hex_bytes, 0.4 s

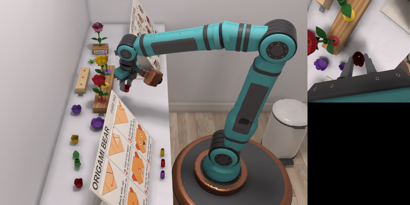R -124 942 1142, -12 99 12, 68 0 73, 31. Base. Camera 1048, 0 67 74, 100 0 0

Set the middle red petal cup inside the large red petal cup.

8FA5B3450800800800BA4800800800
